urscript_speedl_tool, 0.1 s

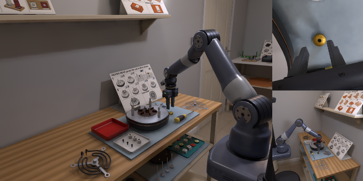R 196 504 1166, 0 100 0, 71 0 71, 39. Base. Camera 571, -2 31 95, 100 5 0

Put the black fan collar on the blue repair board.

speedl(in_tool([0.026, -0.106, -0.148, 0.00, 0.00, 0.00]), a=5)
rq_move(178)
set_base([0.000, 0.000, 0.00])
